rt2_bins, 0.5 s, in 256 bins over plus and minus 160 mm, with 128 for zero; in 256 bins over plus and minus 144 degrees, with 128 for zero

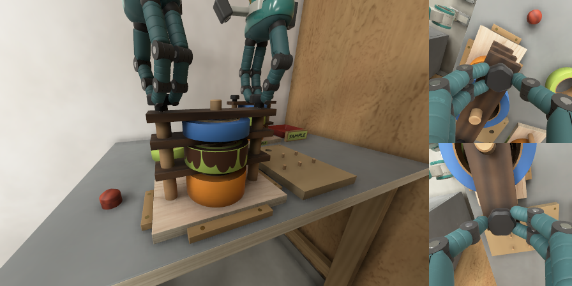R 401 -225 1013, 0 0 -100, 98 -21 0, 25, tips 0 -22 145, 12 19 146, -12 21 147. L 416 -56 1014, 0 1 -100, 94 33 0, 25, tips 0 21 145, 12 -21 147, -12 -21 146. Base. Head -25 18. Camera 188 -39 1011, 86 -39 -32, -42 -91 0

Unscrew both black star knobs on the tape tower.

0 128 127 128 128 128 168 234 128 128 128 128 128 128 128 128 128 128 129 129 128 128 168 234 128 128 128 128 128 128 128 128 128 128 128 128 128 128
